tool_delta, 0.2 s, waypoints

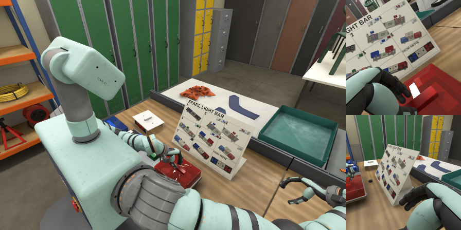R 398 592 355, -70 71 4, 6 0 100, 49, tips 12 8 105, 18 70 106, 3 70 105. L 15 691 565, 21 96 -18, -69 2 -72, 17, tips 12 -23 105, 18 -53 105, 3 -53 106. Base. Camera 806, -1 57 82, 100 1 0

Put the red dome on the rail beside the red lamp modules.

R500500500500500500501t500500500i500500500m500500500 L504500483500500500512t500507500i500491500m500491500 B500500500
